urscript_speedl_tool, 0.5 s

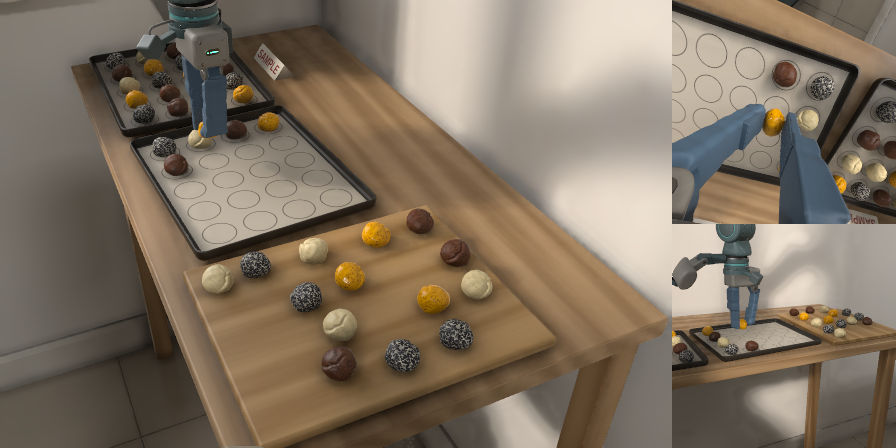R -186 491 913, -1 100 -2, -48 1 88, 25. Camera 555, 0 59 80, 100 0 0

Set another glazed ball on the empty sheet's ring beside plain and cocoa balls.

speedl(in_tool([-0.001, 0.004, 0.010, 0.00, 0.00, 0.00]), a=5)
rq_move(193)
